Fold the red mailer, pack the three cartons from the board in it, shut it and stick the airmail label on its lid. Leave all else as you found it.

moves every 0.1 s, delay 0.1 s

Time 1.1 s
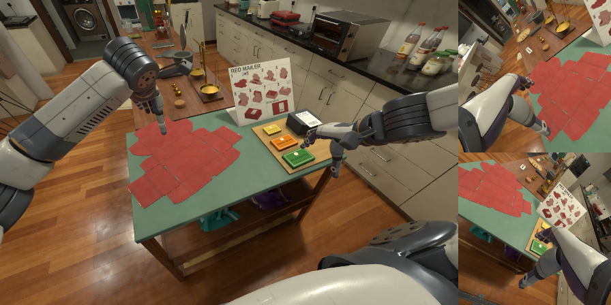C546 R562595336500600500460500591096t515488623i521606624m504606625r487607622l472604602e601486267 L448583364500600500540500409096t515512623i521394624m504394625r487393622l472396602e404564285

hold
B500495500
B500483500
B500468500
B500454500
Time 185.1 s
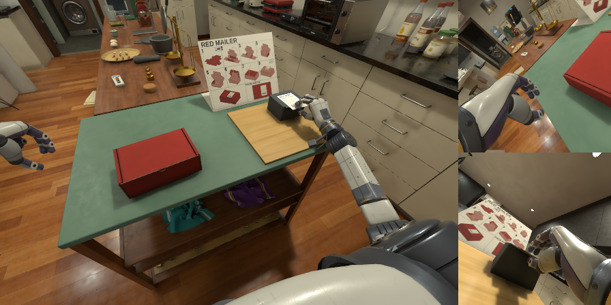C546 R572605416464537586486407535008t515535624i524557626m506558625r490540566l479539559e598616287 L387583326498598517514517402032t515477625i524430625m506430625r490460566l478461559e363564220

Rt500504500i500495500m500495500
R500498500t500504500i499499499m500496500
R500490500t500503499i499497499m500499499
R500479499t501508497i498494498m499497498r500500498l500500499
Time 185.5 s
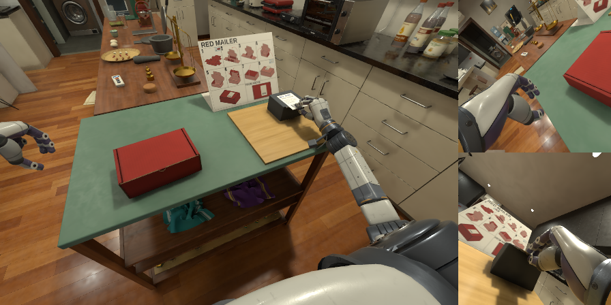C546 R572604416464537586486407534000t515538625i524553626m507553626r490540566l479539559e599616287 L387583326498598517514517402032t515477625i524430625m506430625r490460566l478461559e363564220

R501465496t501513495i498492498m499494497r500500497l501500497
R503454492t501514494i498493497m500494497r500500497
R504453491t501513495i498493497m500494497r500500497l501501497
R503460493r500500497
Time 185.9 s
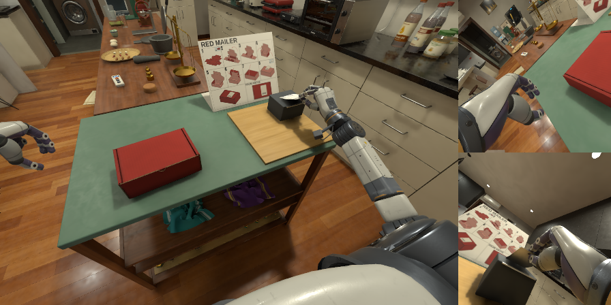C546 R573591415464537586486407535000t515540624i523551626m506552625r490540563l479539557e607609287 L387583326498598517514517402032t515477625i524430625m506430625r490460566l478461559e363564220

R501476497m499494497r500500497l500500498
Rr500500497l500500498
Rl500500498
Rr500501498l500501498
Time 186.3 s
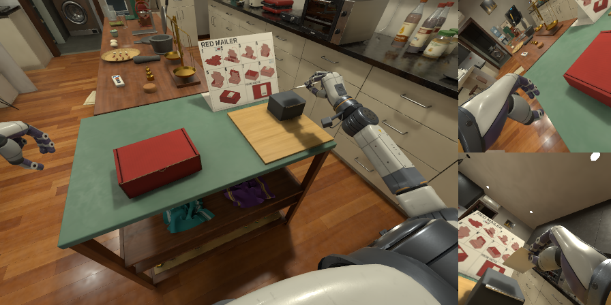C546 R573579413464537586486407535000t515540624i523551625m506552625r490540559l479540554e614601287 L387583326498598517514517402032t515477625i524430625m506430625r490460566l478461559e363564220

R497500498 L501500500
R484500491501500500500 L505500503499502500500
R469501483i499494498r499501499l500501499 L509500506498505501500
R458502478502499501500 L512500509497507501500
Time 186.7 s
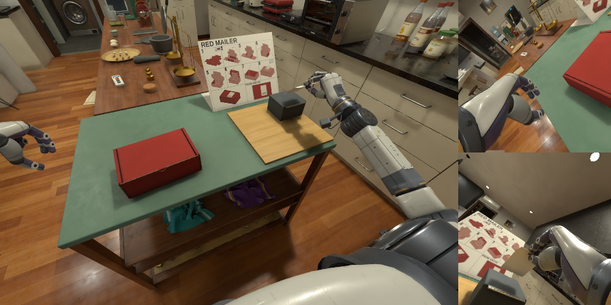C546 R571579411464537586486407534000t515540624i523551625m506552625r491541558l479541552e613602286 L388583327498599517513517402032t515477625i524430625m506430625r490460566l478461559e363564221

R452501475503498501500 L514500510497508501500
R449502473r500501499 L516500511497508501500
R448501472502499501500 L519500512496509501500
R448501472503499501500e481520496 L520500513496510501500
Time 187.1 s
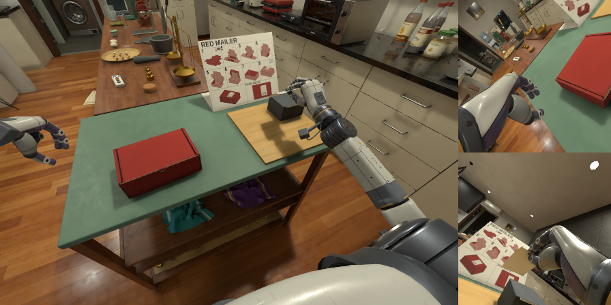C546 R551580401463534586486406531000t515540624i524551626m506552625r490542557l478542551e608610282 L394583330498599512501512401032t515477625i524430625m506430625r490460566l478461559e364565228

R448501472503498501500e480519497 L520500513496511501500
R448501472502498501500 L520500513496511501500
R448501472502498502500 L520500513496510501500
R448501473503498501500 L520500514496510502500
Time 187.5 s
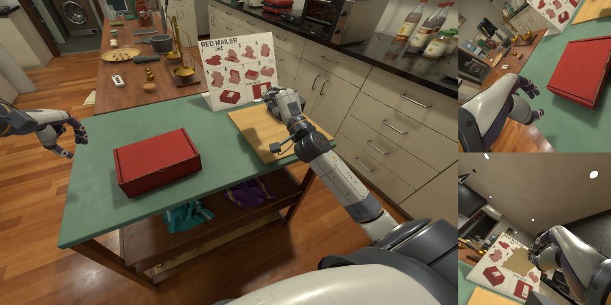C546 R528580389461530587487405528000t515540624i524551626m506552625r490542556l478542551e599618281 L403583336498600506486506401032t515477625i524430625m506430625r490460566l478461559e367565239

R448502473502498501500e466521497 L520500514496511501500
R449502473502498501500e465519496 L520500513496511501500
R449501472503498501500e460519493 L520501513496510501500
R448501472e456519490 L520500513496510501500
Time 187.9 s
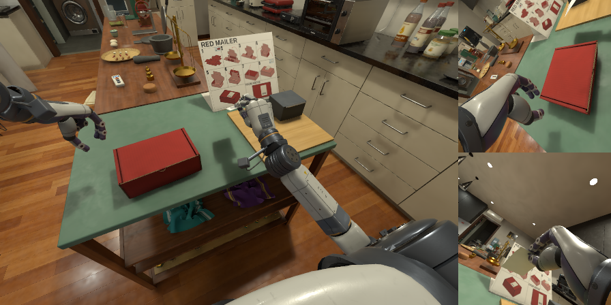C546 R506581377458527587489404524000t515540624i524551626m506552625r490542556l478542551e584628279 L411583341496600501470499405032t515477625i524430625m506430625r490460566l478461559e371564249

R449501472502499501500e454517488 L520500513496510501500
R448502472502498502500e452515484 L520500513496511501500
R449502473502498502500e461509491 L519500512497510502500
R447501472503498501500e474502505 L518500512497509501500
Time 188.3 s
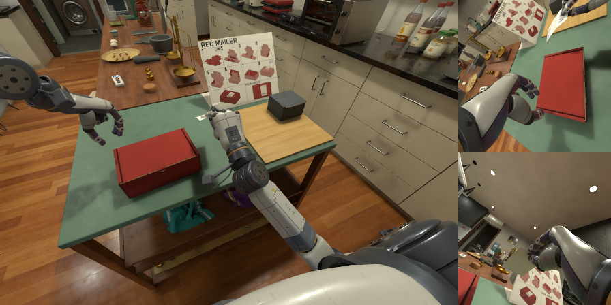C546 R484581365457523587490403521000t515540624i524551626m506552625r490542556l478542551e564636274 L420583347494600495456493411032t515477625i524430625m506430625r490460566l478461559e377562260

R449501473503498501500e484498519 L517501511497508501500
R453501475502498501500e488495526 L515500510497508501500
R459503478e490493529 L514500509497507501500
R468508482501499500500e493492526 L513500508498506501500
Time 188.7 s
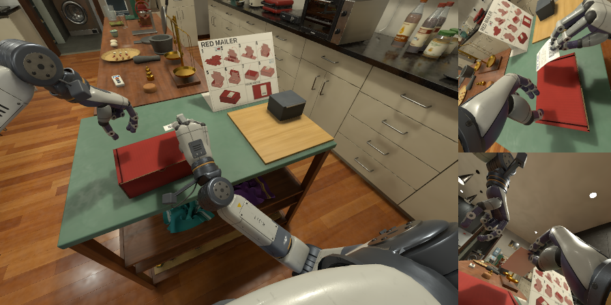C546 R462581353455519587492402517000t515540624i524551626m506552625r490542556l478542551e554635279 L427583351492599491445488418032t515477625i524430625m506430625r490460566l478461559e383561268

R476515486500499500500e497493520 L512500507498506501500
R487525492498499499500e503497508 L510500507498505500500
R496531497496499497500e507501497 L509500506498505500500
R500529498493499496500e506503491 L508500505499504501500
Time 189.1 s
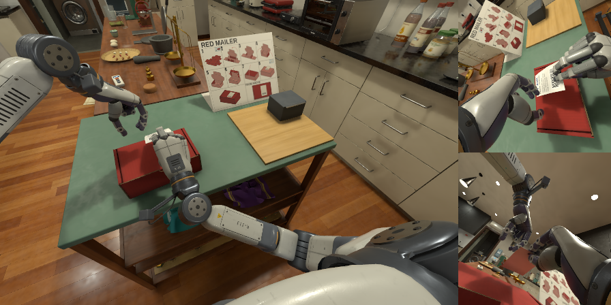C546 R451588347454519587491402517000t515540624i524551626m506552625r490542556l478542551e553633287 L432583355490599488438484423032t515477625i524430625m506430625r490460566l478461559e388559274

R501522497491500495500e503503491 L507499504499503501500
R501512498e501502494 L504500502499502500500
R500503499498500499500
hold
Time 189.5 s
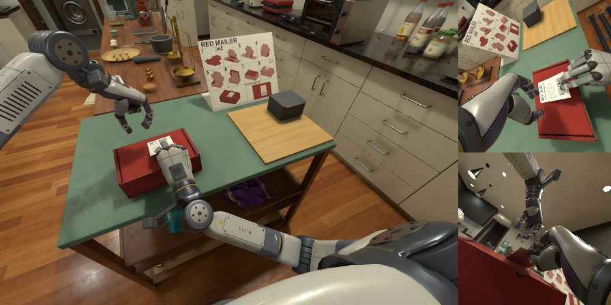C546 R452598346455530584486405526000t515540624i524551626m506552625r490542556l478542551e554634284 L434583356488598487434482427032t515477625i524430625m506430625r490460566l478461559e391558277

R500500500
L501503500
R500501500 L508516500
R500503500 L514531499
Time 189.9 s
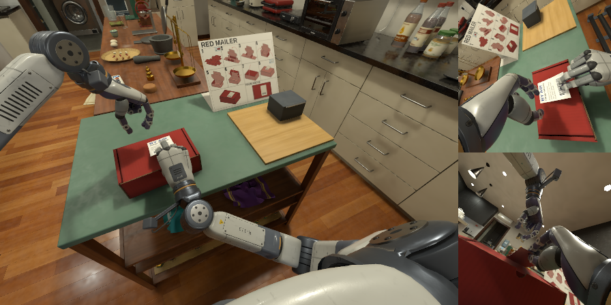C546 R452598346455530584486405527000t515540624i524551626m506552625r490542556l478542551e554634284 L435584356489598487434483427032t515477625i524430625m506430625r490460566l478461559e391559277

R500504501 L514539499
R500503501 L511540499e500520496
R500501500 L506533499e499514496
L501526499
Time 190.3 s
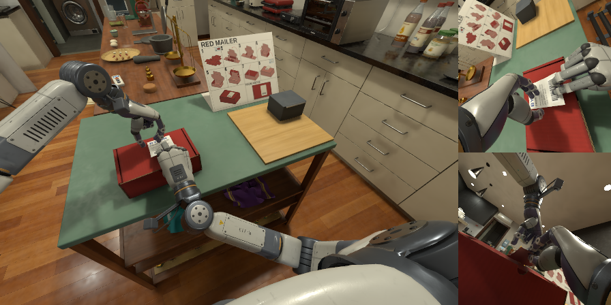C546 R452599346455530584486405527000t515540624i524551626m506552625r490542556l478542551e555634283 L440599356488598487434483427032t515477625i524430625m506430625r490460566l478461559e392567276

L499515500
R500498499500500500500
Li500495502
Li500494502
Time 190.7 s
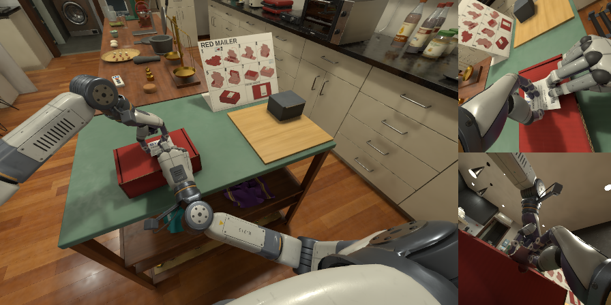C546 R451600346455531584485405527000t515539624i524551626m506551625r490542556l478542551e555634284 L441603357490599488434484427029t515477625i524435624m506431625r490460566l478461559e391569276

Rt500511496i499496498m500496498 L497510498i500492502m500498501
Rt500504499i500499499m500499499 Li500491502
Rt500499500i500501500m500501500 Li500491502
Rt500497500i500503500m500503500 Li500490503
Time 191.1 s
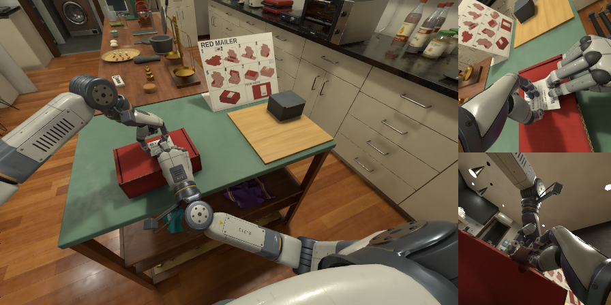C546 R451600346455531584485405527000t515538624i524551625m506551625r490542556l478542551e555634284 L441603356490599488434485427029t515477625i523434624m506431625r490460566l478461559e391569275

Rt500497499i500506500m500506500 Li501490503m500498502
Rt500495499i500511500m500510500r500500503l500499501 Li501489502
Rt500496499m500508501r500499504l501498505
Rt501498499r500498507l500499504 Li501488502
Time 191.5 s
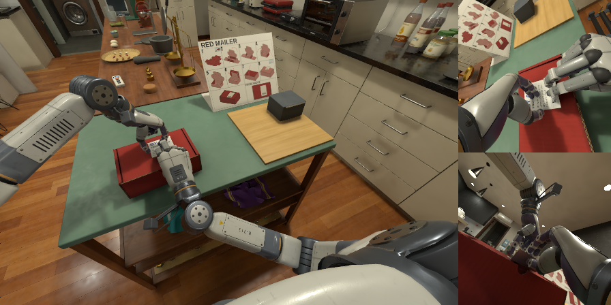C546 R452599346455531584486405527013t514529625i524557625m506558624r490542557l478541551e555634284 L441603356490599489434485427030t515477625i523433625m506430625r490460566l478461559e391569275

Rl500499502
R500499500t501501499m500501500r500499505l500500502 Li502488501m501499502
R501496498t501502499r500500502
R502495497t501504499r500500502 Li502487501
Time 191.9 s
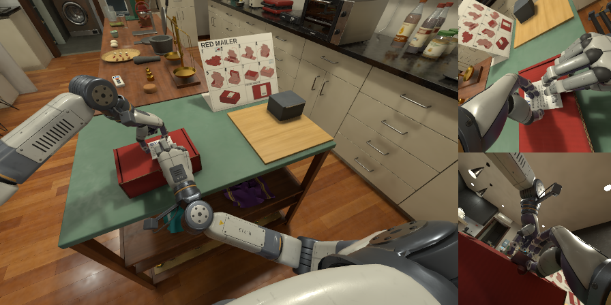C546 R452599346455531584486405527023t515525624i524563625m506562625r490540564l478540556e555634284 L441603356490599489434485427030t515477625i523432625m506430625r490460566l478461559e391569275

R503495495t501506499l500500502
R503496493t500509499
R503495492t500511498 Li501488502m499498502
R503495493t500512498l501500501 Li501488502m499497502
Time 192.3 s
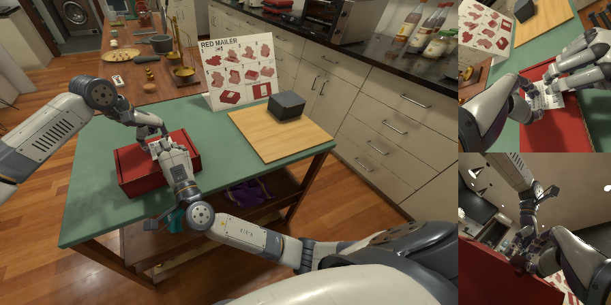C546 R453598345455531584485405527026t515522625i524563625m506563625r490540566l478540558e555634283 L441603356490599489434485427031t515477625i524430625m507431625r490460566l478461559e391569275

R503496493t501512498 Lm499496502
R504495492t501514497
R505495491t501515497l500499501 Li500489502m500495502
Rt501515496
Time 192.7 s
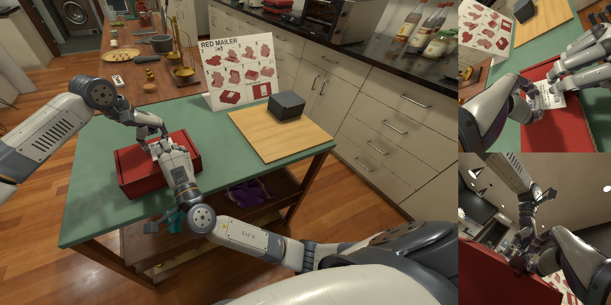C546 R454597343455531584485405527024t515524625i524563625m506563625r490540566l479540559e556635282 L441603356490599489433485427031t515477625i525430625m506432626r490460566l478461559e391569275

Rt501515496 Lm500495501
R501497498t501515496
Rt501515496 Li499490501m500495501
Rt500510496i500504500m500504500 Lm500495501
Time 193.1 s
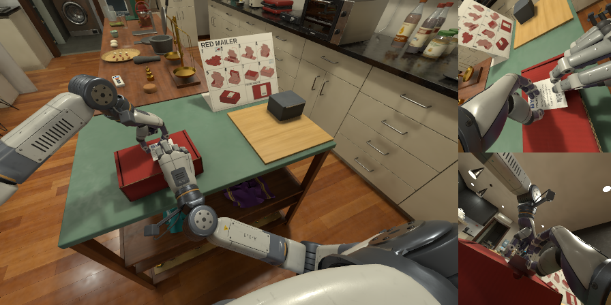C546 R454596342455531584485405527021t515527625i524563625m506563625r490540566l479539560e556635281 L441603356490599489433485427032t515477625i524429626m506430626r490460566l478461559e391569275

R500498500t500502499 Li499491501
R498502503t499491502 Lm501496501
R498503505t500491503 Lm501497501
R498503505 Li500493501
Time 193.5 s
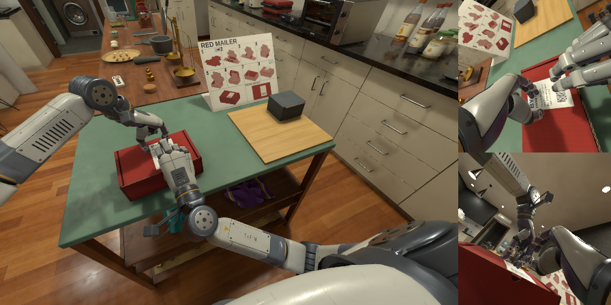C546 R454595341455530584486405527019t515533623i524567625m506566625r490540566l479539560e556635282 L441603356490599489434485427033t515477625i524428626m506429626r490460566l478461559e391569276

hold
Rt500499500 Lm501497501
Li500494501
Lm501498501
R500501501 Lm500498501
R500501500 Li500495501
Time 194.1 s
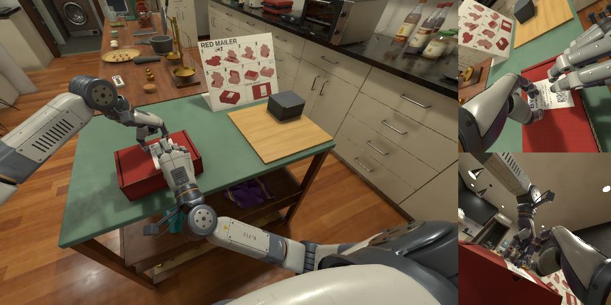C546 R454596342455530584486405527025t515527624i524567625m506567625r490540566l479539560e556635282 L441603356490599489434485427033t515477625i524429626m507429625r490460566l478461559e391569276

R500501499
R500501500
R500501500 Li500495501
R500501500
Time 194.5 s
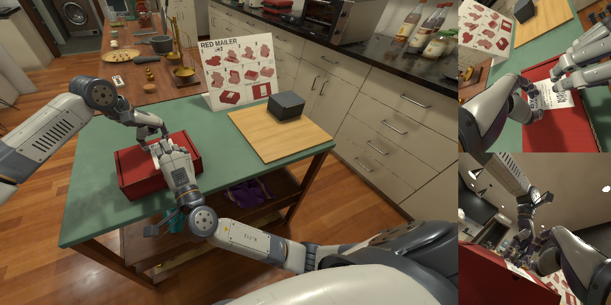C546 R454596341455531584486405527025t515527624i524567625m506567625r490540566l479539560e556635281 L441603356490599489434485427032t515477625i524429626m507430625r490460566l478461559e391569276

R501501499 Li500496501
hold
Lm500498501
R499501501
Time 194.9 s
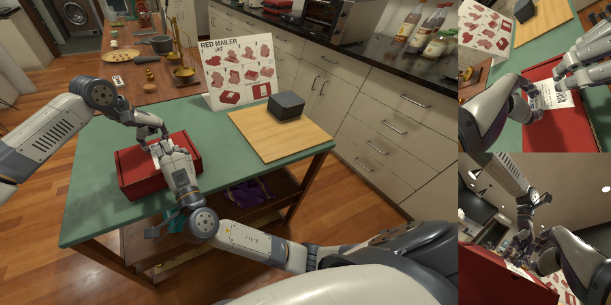C546 R455595340455531584486405527025t515527624i524567625m506567625r490540566l479539560e557635281 L441603356490599489434485427032t515477625i524429626m506430625r490460566l478461559e391569276

Li500496501
hold
R499502502 Li500497501
hold
R508500505494498499500t500497500i500503500m500503500
R524496509485493497500e526493513
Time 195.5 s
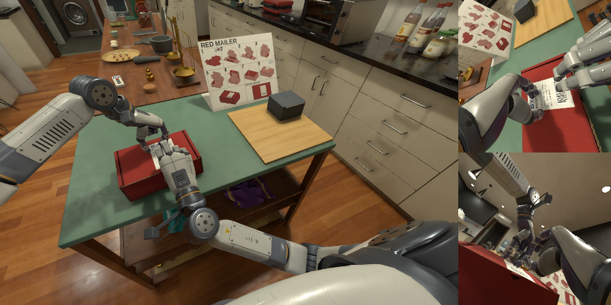C546 R455595340455531584486405527025t515527624i524567625m506567625r490540566l479539560e557635280 L441603356490599489434485427032t515477625i524429626m506430625r490460566l478461559e391569276

R535493511479490495500t500497500e542482533
R537493513476488494500e548471546
R531495516474488494500e543464548 Lm500498500
R520497520471490495500e529463547 Li500497500
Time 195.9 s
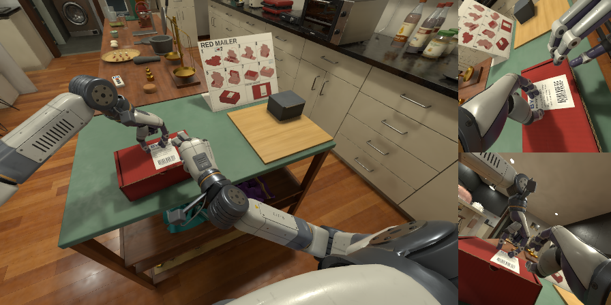C546 R468594343448554566476416549031t515524624i524570625m506570625r490540566l479539560e572628292 L441603356490599489434485427032t515477625i524430626m506430625r490460566l478461559e391569276

R510500525469492496500e515464544
R504502529468492496500
R502504530467492497500 Li500498501
R500505529467493497500
